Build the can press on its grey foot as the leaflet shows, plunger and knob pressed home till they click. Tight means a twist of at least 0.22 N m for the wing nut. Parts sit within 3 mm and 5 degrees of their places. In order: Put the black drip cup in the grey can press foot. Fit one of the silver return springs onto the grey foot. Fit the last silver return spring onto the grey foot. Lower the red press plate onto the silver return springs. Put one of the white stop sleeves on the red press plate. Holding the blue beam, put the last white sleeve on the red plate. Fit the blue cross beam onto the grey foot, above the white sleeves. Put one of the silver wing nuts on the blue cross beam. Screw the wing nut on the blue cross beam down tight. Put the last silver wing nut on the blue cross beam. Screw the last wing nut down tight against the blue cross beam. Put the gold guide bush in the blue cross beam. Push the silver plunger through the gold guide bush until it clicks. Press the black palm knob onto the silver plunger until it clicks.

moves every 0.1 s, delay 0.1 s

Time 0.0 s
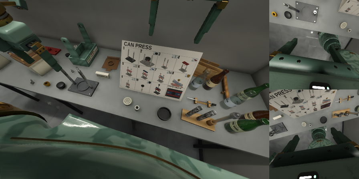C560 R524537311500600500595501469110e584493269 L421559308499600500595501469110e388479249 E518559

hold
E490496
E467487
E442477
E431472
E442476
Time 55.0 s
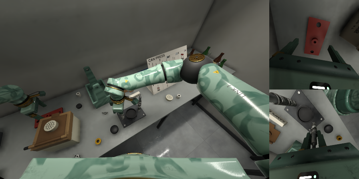C553 R478630308498600500498500400022e548550306 L347648315500600500549500413102e366554256 E500552

R501503499
hold
hold
R500500500500500500500
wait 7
R500500500500500500517 L500501499
L498511496500499500500
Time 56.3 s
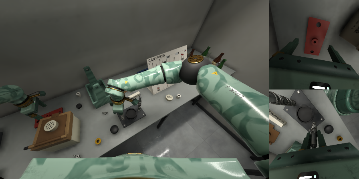C553 R478631309498600500499500400022e547551305 L347648315500600500549500413102e366554256 E500552

L497522494500498500500
L498527495
R500497500 L499527497
R501489499 L500522499
R501480499 L501515500500500500460
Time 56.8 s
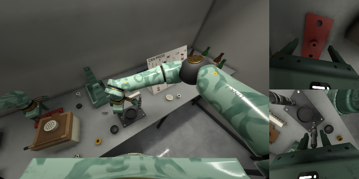C553 R478631309498600500499500400039e547550305 L346659313500600500550500414102e369561259 E500552

R501471499 L500507500500500500460
R500464500 L500502499500500501460
R499462500 L500501499500500501490
R499464500 L500501499500500500490
R500471500 L500501499501500500490
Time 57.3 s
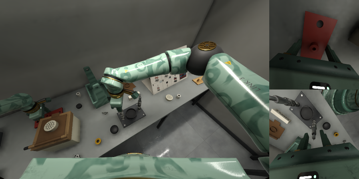C553 R478615308498600500499500400039e549540306 L346663313500600500550499414080e371564261 E500552

R500479500
R500489500
hold
hold
hold
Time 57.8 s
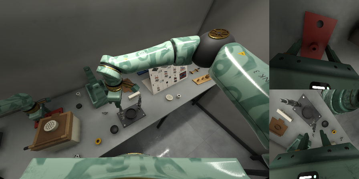C553 R478606309498600500499500400039e550534306 L346663313500600500550500414080e370564261 E500552

hold
hold
hold
R499500500
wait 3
R502489499 L500488500
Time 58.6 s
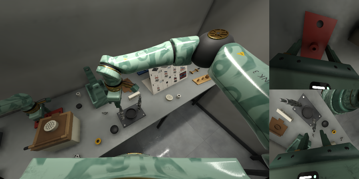C553 R478606309498600500499500400039e550534306 L346663313500600500550500414080e370564261 E500552

R508479499 L500472500
R526480499 L500453500
R546489499 L501440500
R557495498 L501433500
R560499498499500499500 L501432500
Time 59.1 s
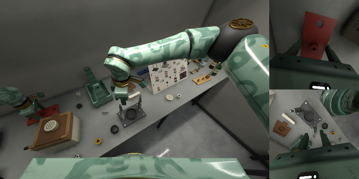C553 R489599308498600500499500400039e561529306 L346646313500600500550500414080e365553253 E500552

R560501498 L501433500
R560501498 L504434500
R561501499 L514436501
R561501499 L527442503
R560501498 L543456505
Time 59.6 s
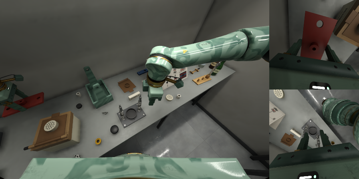C553 R521599308499600500499500400039e592526299 L349611313500600500550500414080e361542242 E500552

R559501498 L556471506
R555502498 L563485507
R549501499 L566493507499501500500
R538501499 L566497506e504500523
R527501499 L566497507e506497527
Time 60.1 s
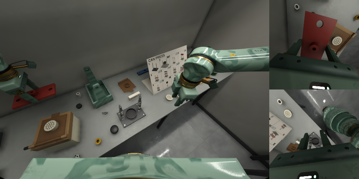C553 R551599308499600500499500400039e617527280 L378598316499600500550501414080e362542246 E500552

R514500499 L566497507e509499532
L566497506500501499500
L566497506
L566497507
R501500500 L566497506
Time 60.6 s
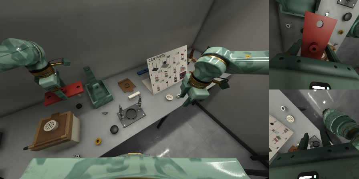C553 R558599307500600500499500400039e621527275 L413597320500600500550500413080e368541264 E500552

L565496506
L565496506
L565497507
L565498507500501500500
L564498507
